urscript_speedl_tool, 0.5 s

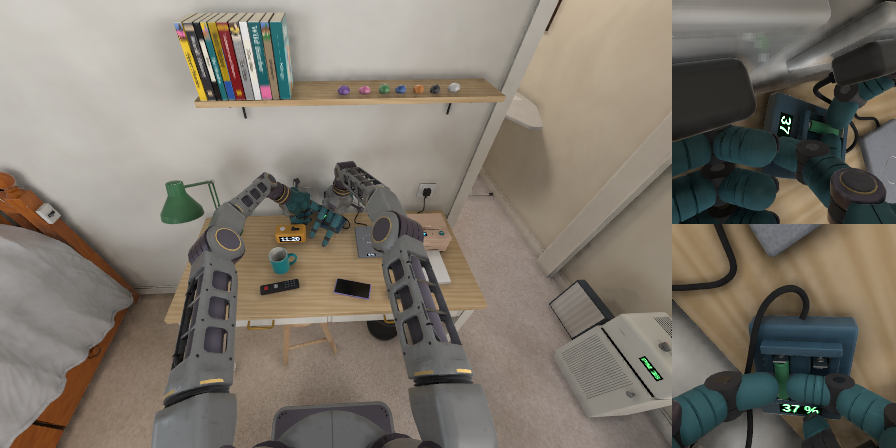R -8 951 962, -14 96 23, -49 14 -86, 6, tips 0 -20 208, 37 161 209, 0 14 210, -37 158 212. L -86 934 957, 58 77 27, 82 -53 -24, 0, tips 0 0 232, 37 -18 173, 0 -18 174, -37 -18 173. Camera 987, 0 72 69, 100 0 0

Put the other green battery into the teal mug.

speedl(in_tool([-0.005, -0.005, -0.041, 0.00, 0.00, 0.00]), a=5) # right
rq_move(255) # right
set_thumb([0.000, 0.002, 0.000]) # right
set_index([0.000, -0.030, 0.021]) # right
set_middle([0.000, -0.006, -0.003]) # right
set_ring([0.000, -0.025, 0.019]) # right
speedl(in_tool([0.000, 0.000, 0.000, 0.00, 0.00, 0.00]), a=5) # left
rq_move(255) # left
set_thumb([0.000, 0.000, 0.000]) # left
set_index([0.000, 0.000, 0.000]) # left
set_middle([0.000, 0.000, 0.000]) # left
set_ring([0.000, 0.000, 0.000]) # left
